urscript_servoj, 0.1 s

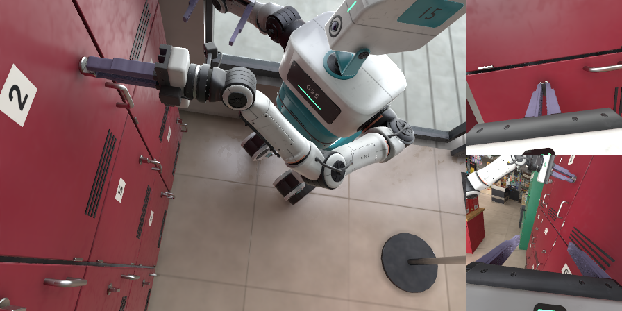R joints 3 63 80 143 -67 87 13, 304 -294 1228, 87 45 -23, 48 -86 15, 128. L joints 110 -6 -52 54 -124 44 -68, 633 -188 1440, 71 -71 0, 0 0 -100, 10. Torso joints 308. Camera 679 211 1947, -26 -22 -94, -79 61 7
servoj([0.0493, 1.1057, 1.3948, 2.5008, -1.1659, 1.5175, 0.2261]) # right
rq_move(0) # right
servoj([1.9137, -0.1025, -0.9059, 0.9398, -2.1640, 0.7654, -1.1815]) # left
rq_move(235) # left
set_torso([0.308])

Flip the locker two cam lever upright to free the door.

servoj([1.9199, -0.0948, -0.9269, 0.9432, -2.1523, 0.7530, -1.2611]) # left
rq_move(255) # left
